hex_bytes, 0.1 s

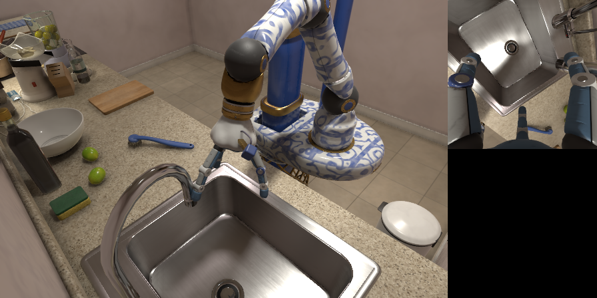R -25 449 424, -20 95 -26, -95 -12 28, 142, tips 0 -82 147, 71 40 147, -71 41 147. Camera 1572, -4 64 76, 100 7 0

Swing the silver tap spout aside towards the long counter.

7C68A38058008047CD000800800800800800800800800800
